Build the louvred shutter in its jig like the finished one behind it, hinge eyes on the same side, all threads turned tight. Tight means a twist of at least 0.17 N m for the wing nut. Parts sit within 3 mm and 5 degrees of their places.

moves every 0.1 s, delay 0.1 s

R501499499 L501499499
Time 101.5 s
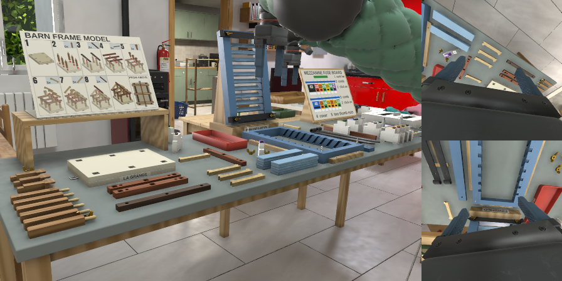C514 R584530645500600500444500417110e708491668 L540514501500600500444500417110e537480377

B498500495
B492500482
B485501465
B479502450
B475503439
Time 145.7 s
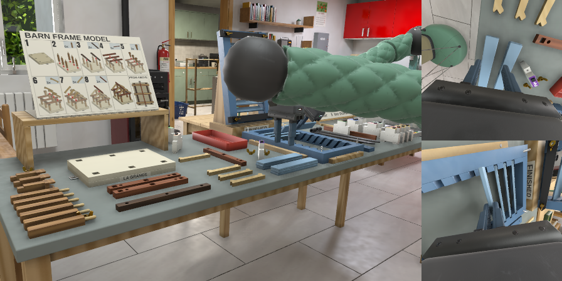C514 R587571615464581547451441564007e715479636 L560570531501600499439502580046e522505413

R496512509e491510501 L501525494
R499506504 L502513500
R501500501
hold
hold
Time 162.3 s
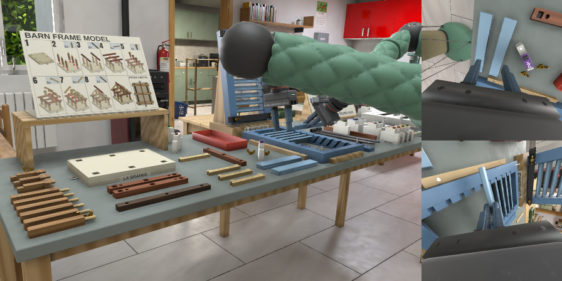C514 R593565593456568559459427554007e708476633 L562562547512598485440519578046e520498435

R511514519489500492500 L495525457509499507500
R505518519492500494500e509515508 L497536470507500505500
R499520516e501514506 L498537485
R497515512499500499500e495512503 L500528495
R498508506 L501514500
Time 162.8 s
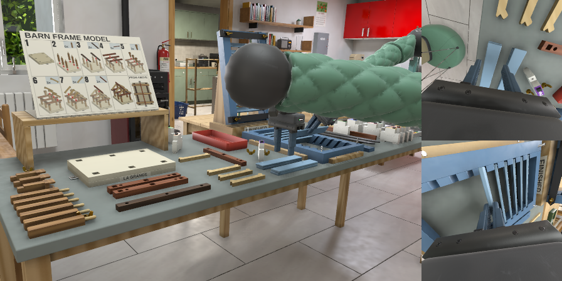C514 R597574603465582546451442565007e717482638 L559579528500600500439500579046e522509409

hold
L502498499
hold
hold
R501499500
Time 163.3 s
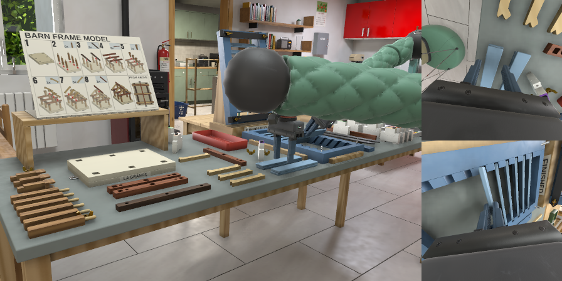C514 R596575604465582546451442565007e716483638 L559581528500600500439500579046e522510409

L501499501
R500499500 L500499501
hold
hold
hold
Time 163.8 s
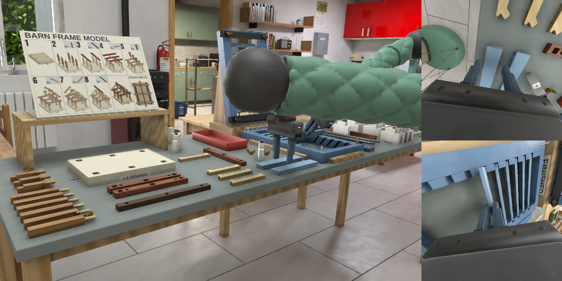C514 R596575604465582546451442565007e716483638 L559582528500600500439500579046e522510409

R501502501499499500500 L502501500
R500506503 L502504500
R498508505 L502508500
R497509506 L502509500
R496511507 L502510499
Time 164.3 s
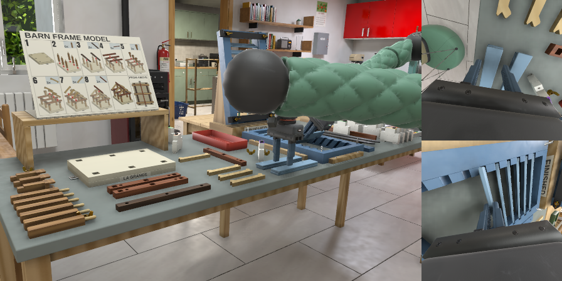C514 R594579606465582545450443565007e716486639 L559585529501600500439500579046e522511410

R496513508 L502510499
R495514508 L502508500
R496512507e490510500 L502504500
R498507505 L502502500
R500501501
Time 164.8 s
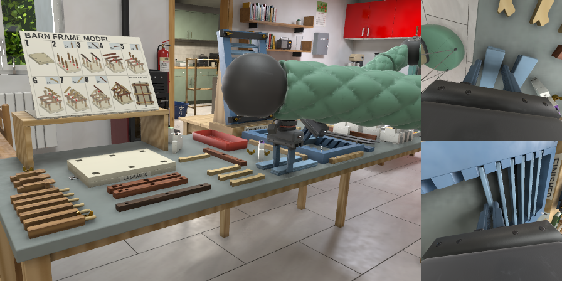C514 R592586610465582545450443565007e714490639 L560589529500600500439500579046e522512410

hold
R501499499500500500510 L501498500500500501460
R501499500500500500509 L501498500500500501460
L501498500500500500460
L501498499500500500461
R502496498 L501497499
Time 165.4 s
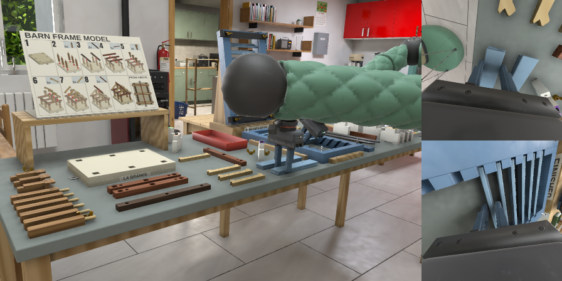C514 R592586610465582545450443565016e713490639 L560589529500600500439500579035e522512410

R506488494 L502487500
R510479488501500501500 L502475500e501490503
R515469478504500503500 L501460501
R519464471507500506508e502479494 L501451504499500499500
R520464467511500508500 L500452514494500495500
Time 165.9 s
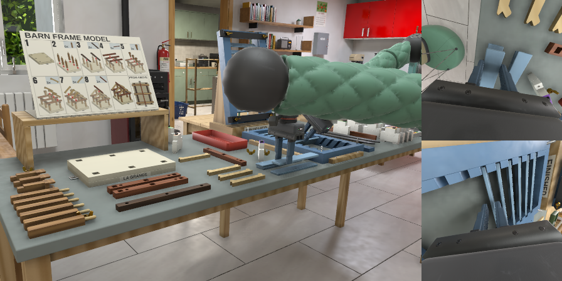C514 R596576603463579548452439563016e716482638 L560577529500600500439500579035e522507409

R519470467514500510500 L499463526489500492500
R518475467516500511500 L498478535486500490500
R517474466516501512500e475484486 L498488539485500489500
R512473461516501512500 L503492540485500489500
R503475458514500510500 L510493540487500490500e502492567
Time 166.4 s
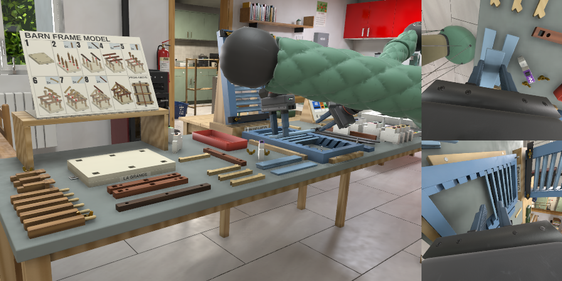C514 R606561586449556566467417544024e707472631 L558564545517596478441527576035e520499437

R486483458510500507500 L523494540491500493500e505492565
R471491464505500504500 L535495538494500496500e507494560
R469500482 L543496533e508496552
R477504498 L545497529e509497546
R489503503 L537497523e508499536
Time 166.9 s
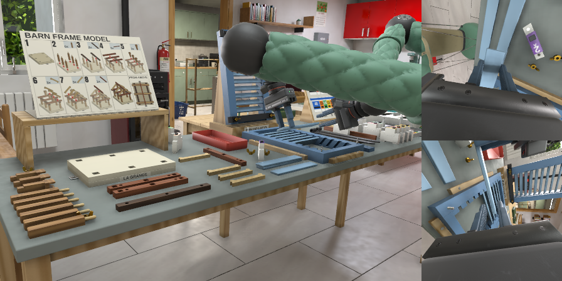C514 R596556570445542572474409534024e688471621 L570562563526591466445542572035e522495461

R498500501 L526497515e506501525
R501498499501500500500 L514497507e503502514
hold
hold
hold
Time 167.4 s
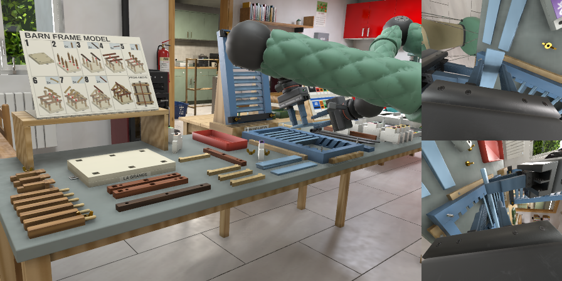C514 R593557570445542572474409533024e685471620 L582561570526591467445542572035e525493471

R498502506
R495505511
R493507513
R494506510
R497503506
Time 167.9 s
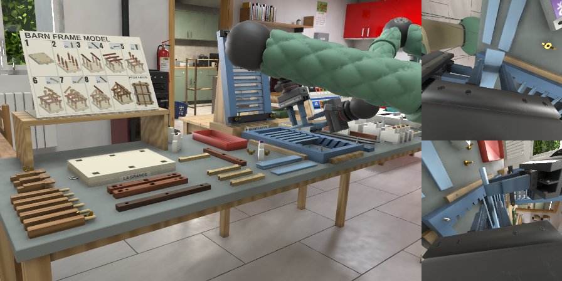C514 R590560575445542572474409533024e686474622 L582561571526591467445542572035e525493471

hold
hold
R501498499500499500476
hold
R501499500
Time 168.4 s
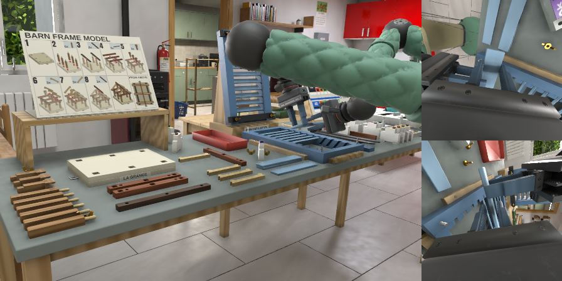C514 R590560575445542572474409533024e686474622 L582561570526591467445542572035e525493471

hold
hold
hold
hold
hold
L501499500500500500511
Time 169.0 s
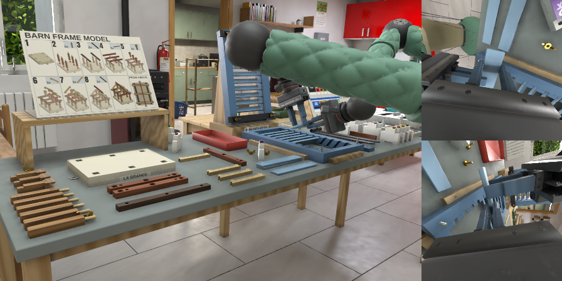C514 R590561576445542572474409533007e687474622 L582561570526591467445542572035e525493471

hold
hold
hold
R503499500499500500500 L500497499
R507501506495500498500 L493492496
R511503512492500494500 L483487492
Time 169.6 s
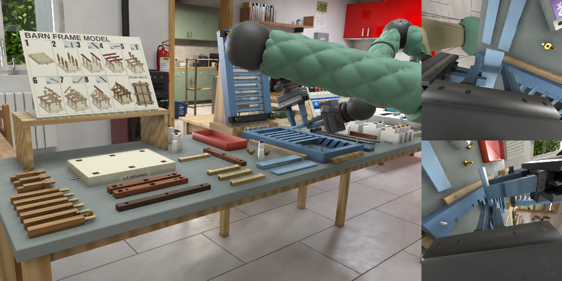C514 R590561576445543571473410534007e689475623 L581561570526591467445542572046e525493470

R515505517489500492500 L472489483504500503500e494500473
R517506518487500491500 L464496473509500506500e491503456
R518506518486500490500 L462505466512500509500e490509445
R518506518487500490500 L463513463514500511500e492513442
R518507519486500490500 L463517461515500512500e494517436
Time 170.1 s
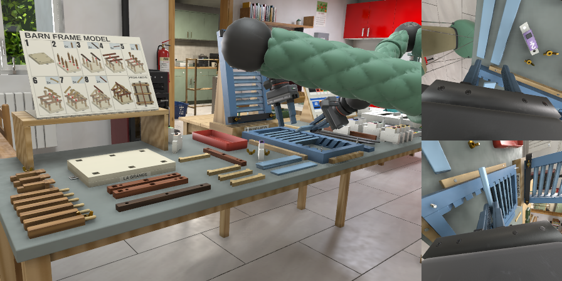C514 R597564585454566560460425552007e707477633 L564560558517596479441527577046e521495444

R517508519487500490500 L466519464515500511500e497520439
R511513520489500492500 L473528471512500509500
R504518520492500495500 L481536480508500507500
R499520517496500497500e502515506 L490536490
R497515512 L498527498
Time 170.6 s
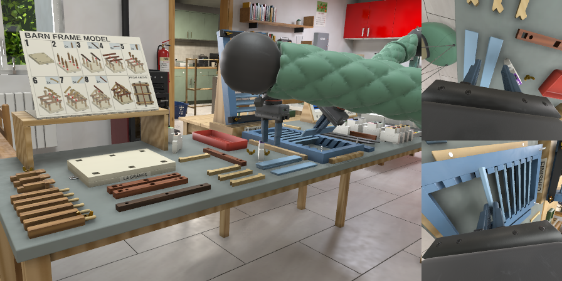C514 R603571594464581546451441564007e718481638 L550573543501600499439501579046e521504421

R498507504500500500500 L502514500
hold
hold
hold
hold
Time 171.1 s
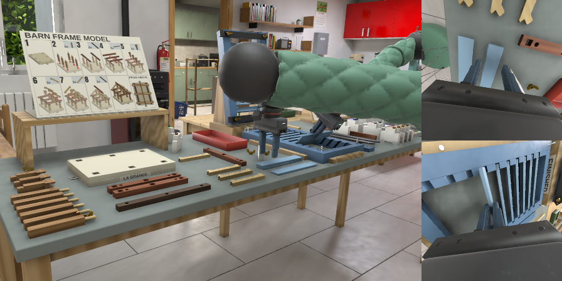C514 R601575597465582545450443565007e718483638 L549581542500600500439500579046e520507420

hold
R500501502500501500500 L500501500
R499503504501501500500 L500503500
R498505505 L500506500
R498506504 L501507500
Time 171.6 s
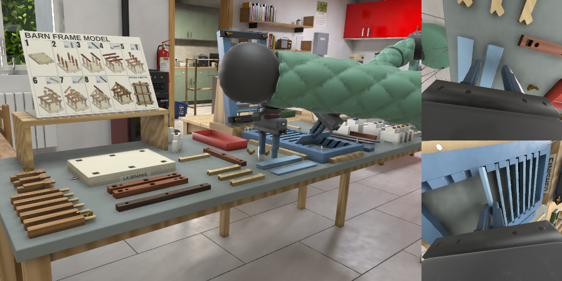C514 R600576598465582546450442565007e717485638 L549582542500600500439500579046e520508421

R498508504 L501508499
R497509505 L500508500e499501506
R496510507 L500508500500501500500
R496511508 L500507500
R496511507 L500506499
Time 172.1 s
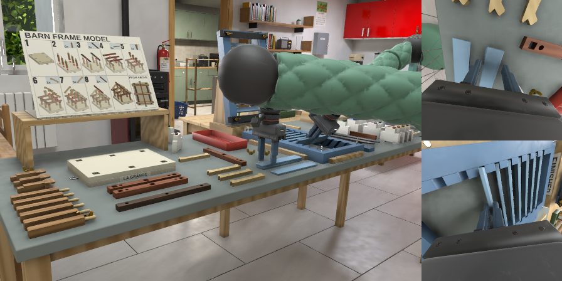C514 R598582601465582546450443565007e715489639 L549588542500600500440500580046e520509421

R496510506 L500504499
R498505504
R501501501
L502498500
R502498500500500500510 L502498500501500501460
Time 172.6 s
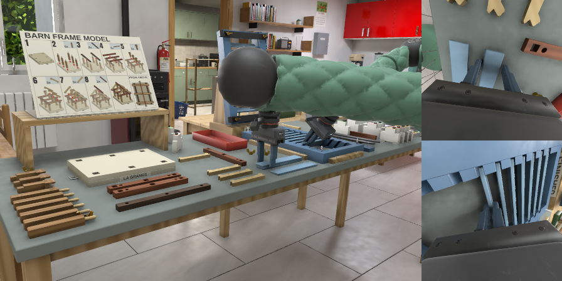C514 R597586604465582546450442565007e714491640 L548590542500600500440500580046e520509421

R501498500500500500509 L501498500500500501460
L501498500500500500460
hold
L501499500500500500490
L501499499500500500490
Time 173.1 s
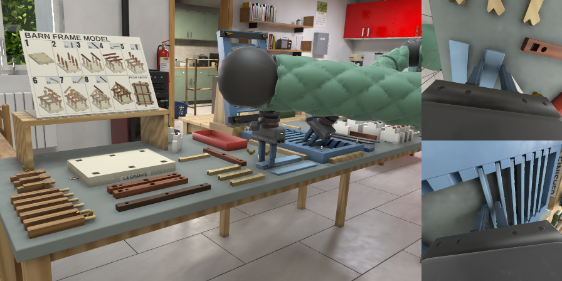C514 R596586604465582546450442565016e714491640 L548589542500600500440500580035e520509421

R502497499 L501497499500500500490
R505489494e498494498 L501488500
R509479487e501487497 L502475500
R512468478504500503500e498483494 L502460500
R513462470508500506508e494480492 L503450501499500499500
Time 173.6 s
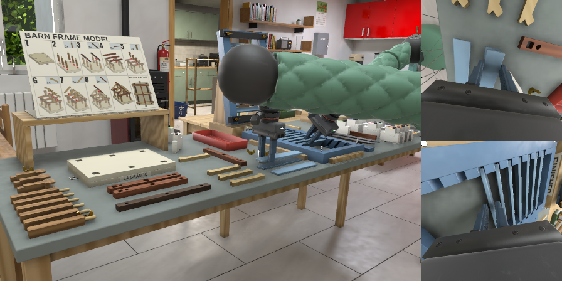C514 R599580600465581546451442565016e715487639 L548583542500600500440500580035e520508421

R509464467512500509500e484480489 L508452507494500496500
R505470467514500511500 L512462513489500492500
R503474468515500512500 L515476519486500490500
R501473467516500512500 L517488520485499489500
R495473462516500511500e454484475 L523492522485499489500e502491555
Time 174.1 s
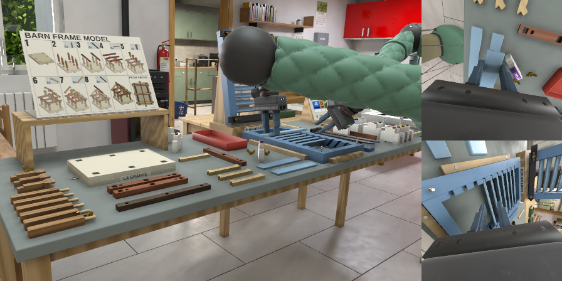C514 R602562582450558565465418546024e704475631 L554564549514597482441523577035e520499436

R487475458514500510500e447486470 L528492523486500490500e504492556
R474483460509500507500e445495470 L536492525490500493500e505494555
R465492466504500503500e449504474 L541494527494500495500e507496550
R467500482 L536496523497499497500
R477505497 L526497515
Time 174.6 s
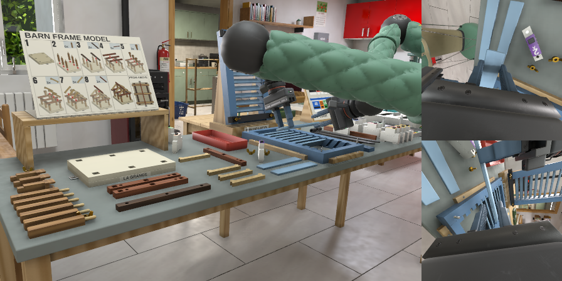C514 R589556564445543572474410534024e680471616 L570562562526591466445543572035e522494460

R489503503500500501500 L515497508500500500500
R498500501 L506497502
hold
hold
hold
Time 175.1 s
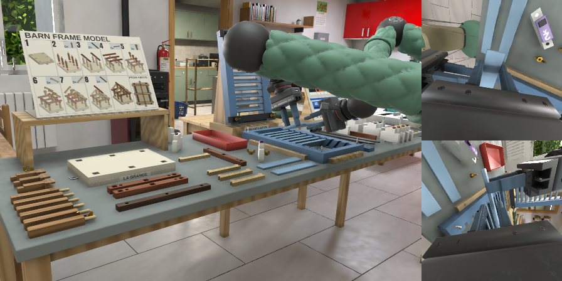C514 R586557564445543572475409534024e678473616 L574561564526590466445543572035e523494463

hold
R498502506 L502499500
R495504511501500499500
R493505513
R494505511
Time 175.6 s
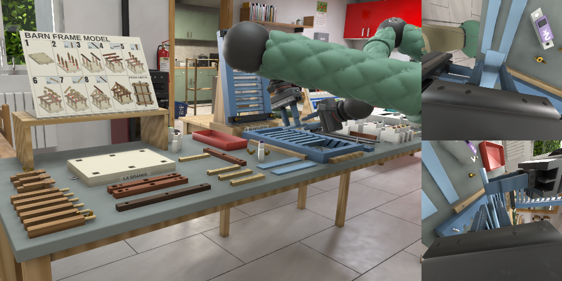C514 R584559568445542572474409533024e678474616 L574561564526590466445543572035e523494463

R497503506
R500500502
hold
R501498499500500500476
hold
hold
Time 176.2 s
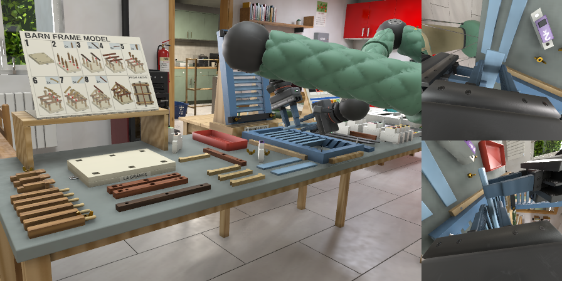C514 R582560570445543572474410533014e678475617 L574561564526590466445543572035e523494463

R502499500
hold
hold
L501498500500500500511
hold
hold
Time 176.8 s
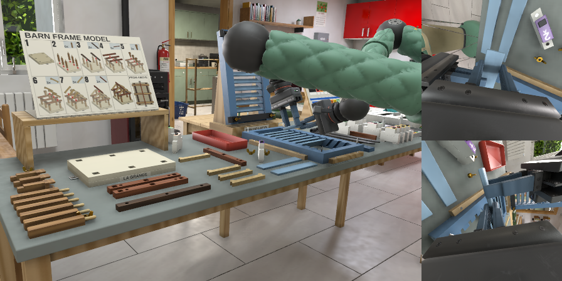C514 R582560570445543572473410533007e679475617 L574561564526590466445543572044e523494463

hold
R505499502498500499500 L496495498
R513502507495500496500 L487489494
R522504512491500494500e528504518 L480488484503500502500e497499478
R528505516488500492500 L478494471507500505500e494501459
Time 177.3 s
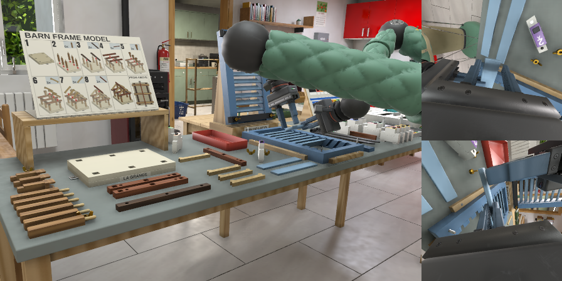C514 R586562573448550569469414539007e685475621 L569559561525591468444541572046e522493458

R532506517487500491500 L481502458512500509500e493508443
R533507517486500490500 L486510452514500511500e494514435
R533508518486501489500 L489516449515500512500e497519430
R532508519486501490500 L491518451515500511500e501522430
R526511520487500491500 L493526459513500510500
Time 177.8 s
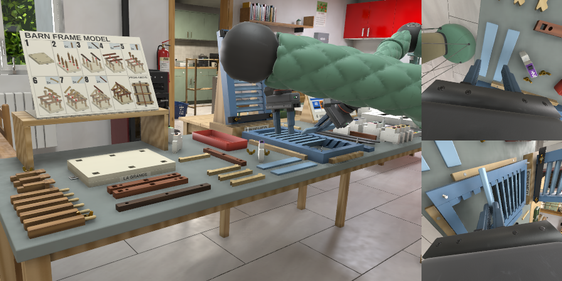C514 R601565581458572556456430557007e704477632 L561564539509599489440514578046e521498429

R518517521490500493500 L495538472509500507500
R508519518494500496500 L498541486504500504500
R500519514497500498500 L499537494501500501500
R497512508 L501522498e498506503
R499505503 L501509499e499499505
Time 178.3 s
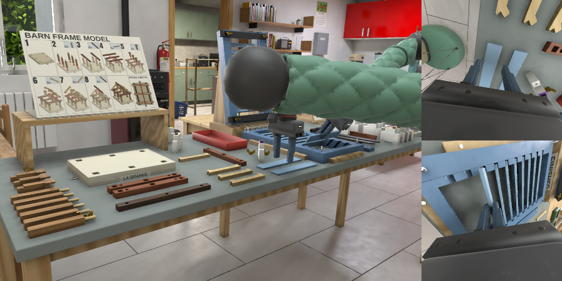C514 R606575591466582545450443565007e718484639 L559583529500600500439500579046e522509410

Le499498505
hold
hold
hold
R499502501 L501501500
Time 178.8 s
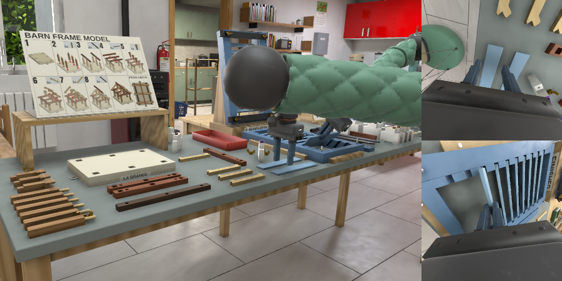C514 R606575591465582546450443565007e717485639 L559584529500600500439500579046e522509410

R498505503 L501504500
R497508504 L501508500
R497509505 L502510500500501501500
R496511507 L502510500
R495512508 L502509500500501500500
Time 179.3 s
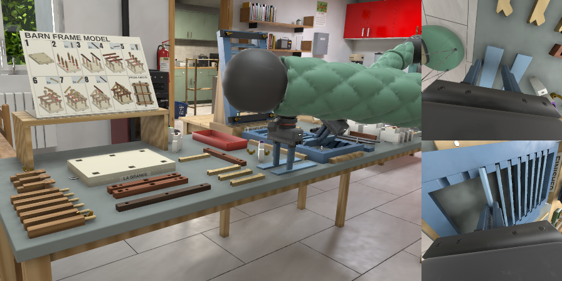C514 R604580593465582546450443565007e716489640 L560588529500600500440500580046e522511411

R495514508e493510501 L501507499
R496512508 L501505499
R498506505 L501502500
hold
hold
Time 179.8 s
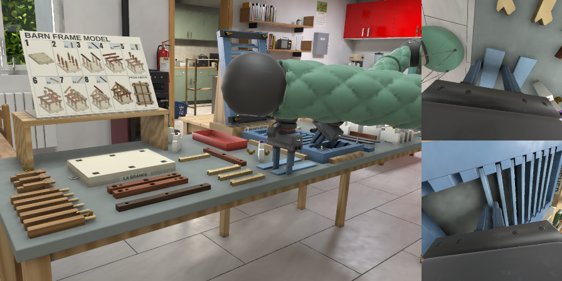C514 R601586597465582546450443565007e715491640 L559591529500600500440500580046e521512411

R501498499500500500510 L501498499500500500460
R501499499500500500509 L501498499500500500460
L501498500501500500460
L501498500500500500465
R502497499 L502497500500500500500
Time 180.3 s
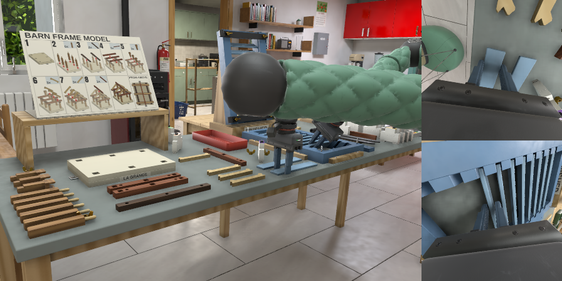C514 R601586596465582546450443565016e714492640 L559591529500600500440500580035e522512411

R506489495 L502487500
R509478488500500501500 L501475500
R512467478504500503500 L501460500e502486501
R513462469508500506508 L502450501499500500500
R510464465512500509500e480476487 L504449508495500497500
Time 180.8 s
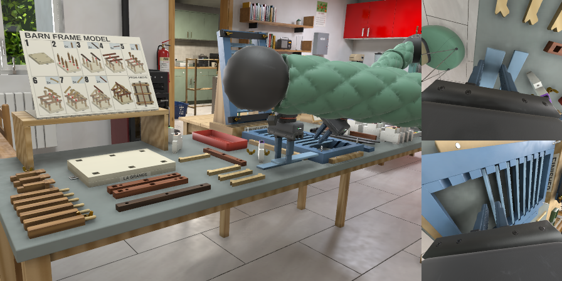C514 R606574588462578550453437562023e715484638 L560576529500600500440500580035e523507409

R506471466515500510500 L507459516490500493500
R504474467516500511500 L509473524486499490500
R503474466516500511500 L510485528485499489500
R497473462515500511500 L515491531485499489500
R489474457514500511500e442481464 L521492532486500490500e501489563
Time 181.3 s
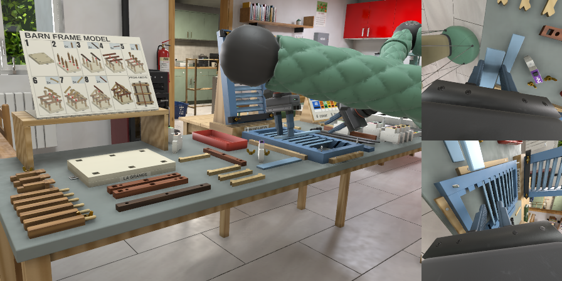C514 R608561572449555566466417544024e701475630 L563564540516597480441525577035e521499427

R475483459510500507500e441472453 L530493531489500492500e503490561
R465491464505500503500e447479455 L538493531493500495500e505492557
R467500481e466496474 L536496524497500497500e505496544
R477505498 L527497516
R489504504500500501500 L516498509500499500500
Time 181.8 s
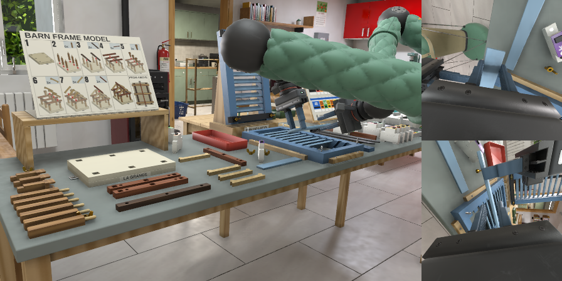C514 R593557556445543572474410534024e674465609 L579562555526591466445543572035e522493457

hold
hold
hold
L501498499
R501499501
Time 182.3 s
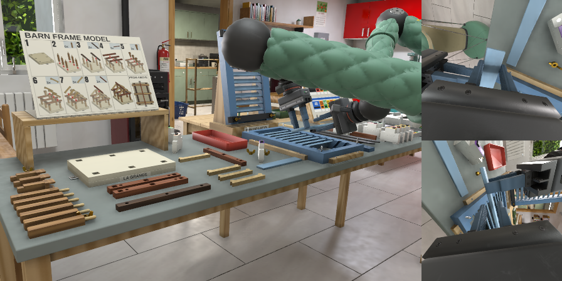C514 R592557556445542572474409533024e674466609 L580561556526591467445542572035e522493458

L502498500
hold
hold
hold
R498502503
R494505508
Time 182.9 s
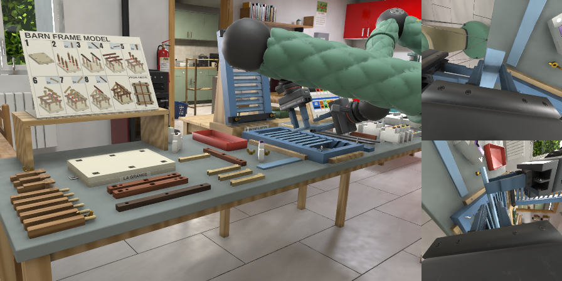C514 R591558557445542572474409533024e674466609 L580561556526591467445542572035e522493458

R493506511
R494505510
R497503506
hold
hold
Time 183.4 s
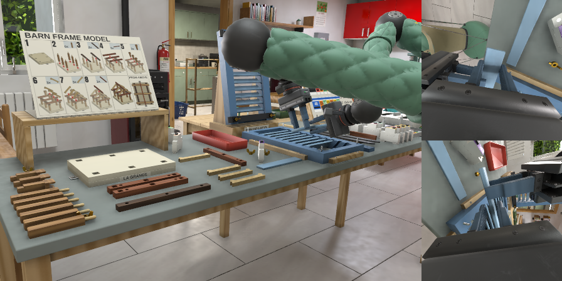C514 R588561561445542572474409534024e674469610 L580561556526591467445542572035e522493458

R501498499500499500476
R501498500
R502498500500500500500
hold
L501499499500500500511
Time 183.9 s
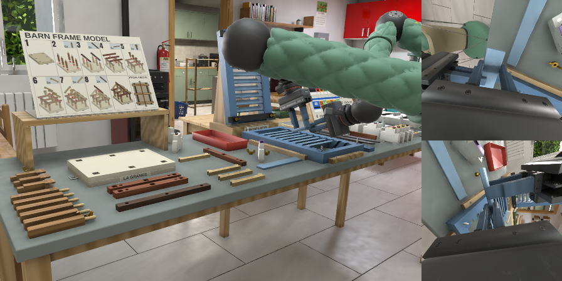C514 R588560561445542572474409533007e674468611 L580561556526591467445542572035e522493458

hold
hold
R501498500 L502498500
R502499501 L500497500
R509501505497500498500 L492492497
